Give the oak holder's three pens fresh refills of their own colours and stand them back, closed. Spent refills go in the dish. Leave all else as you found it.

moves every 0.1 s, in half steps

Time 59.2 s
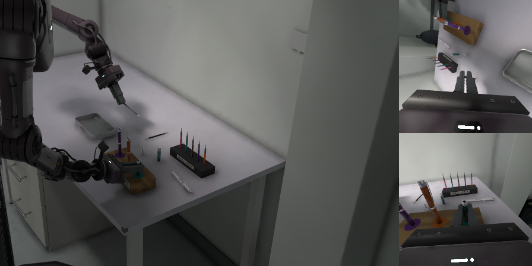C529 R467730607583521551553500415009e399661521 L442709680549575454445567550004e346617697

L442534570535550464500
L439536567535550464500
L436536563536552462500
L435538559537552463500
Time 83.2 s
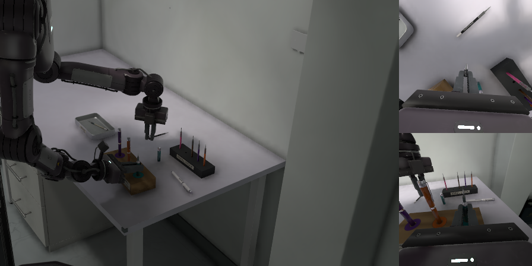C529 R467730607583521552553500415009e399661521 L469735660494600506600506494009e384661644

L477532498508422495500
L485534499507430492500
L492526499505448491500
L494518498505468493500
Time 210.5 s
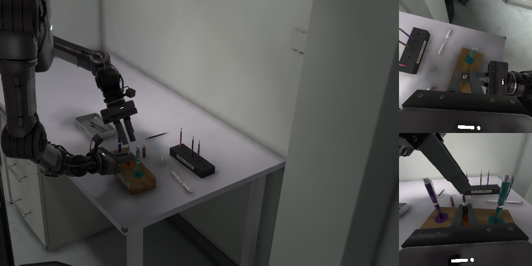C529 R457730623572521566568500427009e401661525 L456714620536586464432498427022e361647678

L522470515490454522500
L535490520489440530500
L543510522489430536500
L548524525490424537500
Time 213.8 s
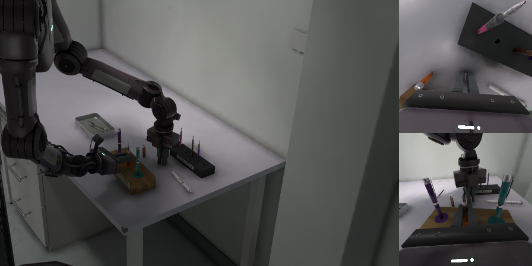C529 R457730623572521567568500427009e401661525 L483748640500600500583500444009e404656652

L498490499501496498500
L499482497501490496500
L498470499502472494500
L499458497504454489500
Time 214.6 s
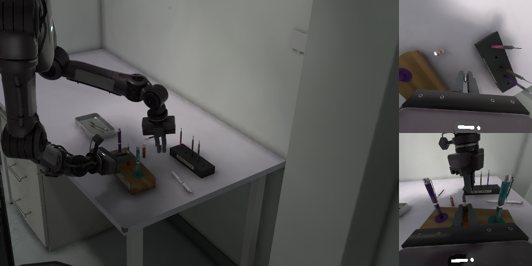C529 R457730623572521567568500427009e401661525 L482733639513599507599487509009e388660650

L473444481501414485500
L464444476500414487500
L455446472500416487500
L446448467498420489500
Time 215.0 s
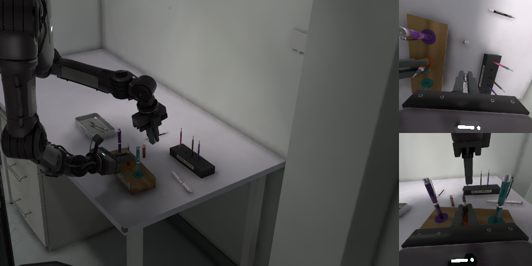C529 R457730623572521567568500427009e401661525 L474721634515597517571477567009e380659653

L440454460492424493500
L435462456485432499500e496496511
L437476457478448507500e489502483
L444490462474464512500e477508459
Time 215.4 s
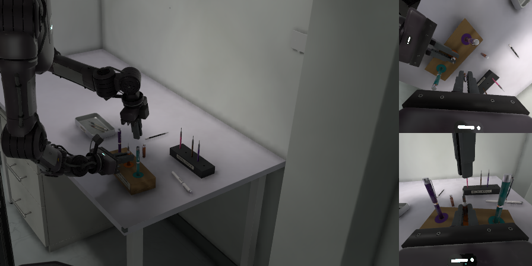C529 R457730623572521567568500427009e401661525 L461712625509599512529486595009e377659656

L460500470478480513500
L477506483485494511500
L488506491493500508500
hold
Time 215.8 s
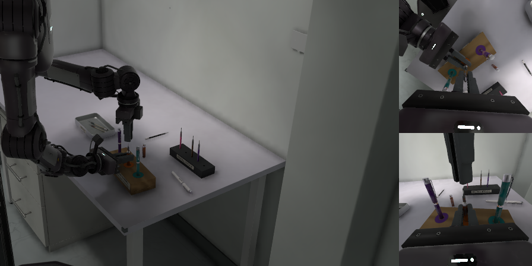C529 R457730623572521567568500427009e401661525 L455713620500600500521500598009e373660648

L500498500500500500500
hold
L498500499
L497504501
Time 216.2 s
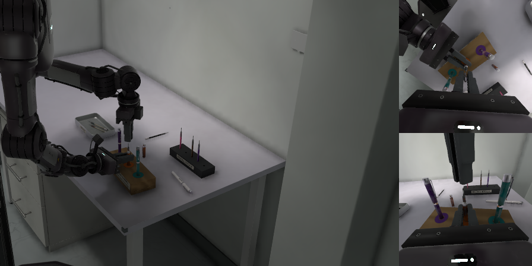C529 R457730623572521567568500427009e401661525 L455713620500600500521500598009e373660648

L497508503
L497510501
L498510499
L498510499
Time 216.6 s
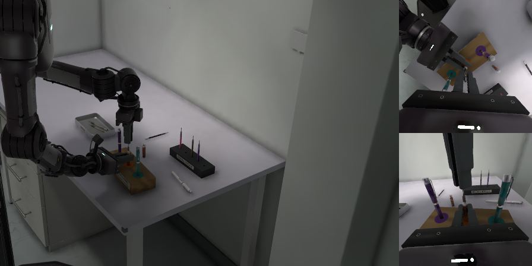C529 R457730623572521567568500427009e401661525 L455715621500600500521500598009e372660646

L498510499
L498510499
L498508499
L498508499
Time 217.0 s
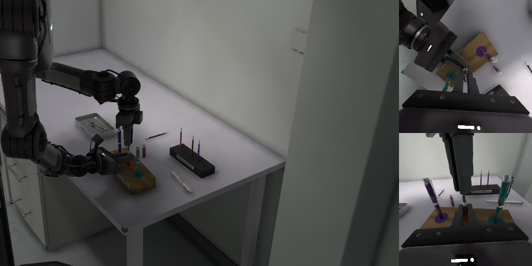C529 R457730623572521567568500427009e401661525 L455718621500600500521500598009e372660644

L498510499
L498510499
L498510499
L498510499
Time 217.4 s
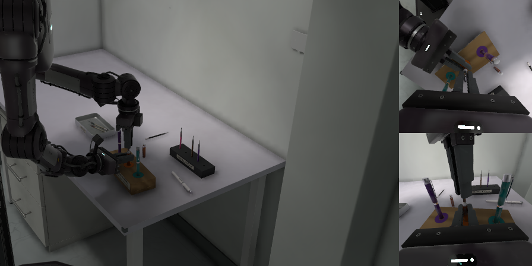C529 R457730623572521567568500427009e401661525 L455720621500600500521500598009e371660642

L498498499
hold
hold
hold
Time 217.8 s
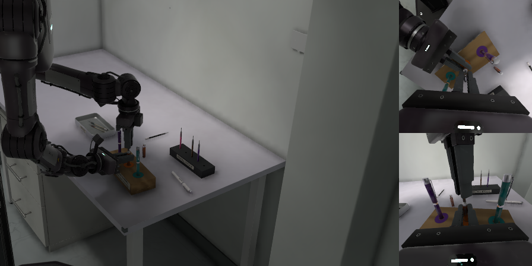C529 R457730623572521567568500427009e401661525 L455720621500600500521500598009e372660643

hold
hold
L494500498
L493500497
L501500498
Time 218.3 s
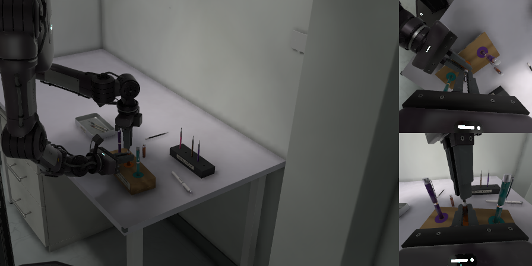C529 R457730623572521567568500427009e401661525 L454720621500600500521500598009e371660643

L509498499
L503498503
L493498506
L494500500
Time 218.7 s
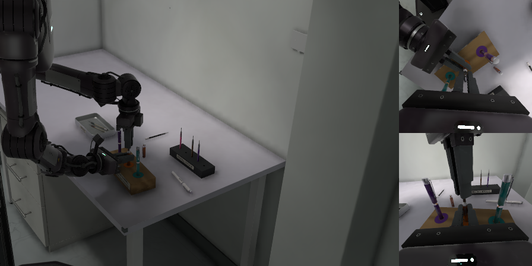C529 R457730623572521567568500427009e401661525 L455720621500600500521500598009e371660643

L497500490
L500502494
L501502503
hold
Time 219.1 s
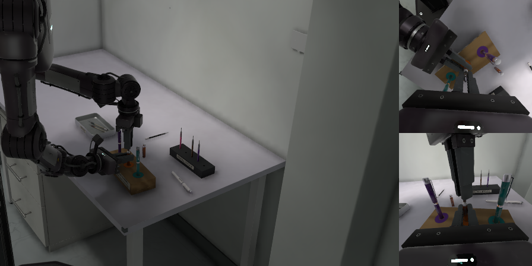C529 R457730623572521567568500427009e401661525 L455720621500600500521500598009e372660642

L497500501
hold
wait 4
L497500501
hold
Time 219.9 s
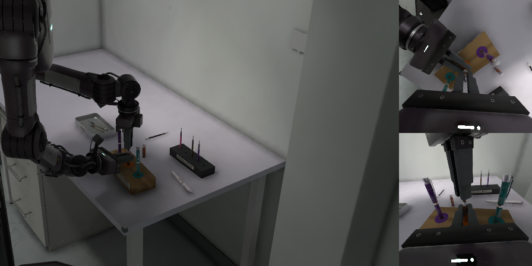C529 R457730623572521567568500427009e401661525 L454721621500600500521500598009e371660642

hold
hold
L498500499
L498504499
L498508499
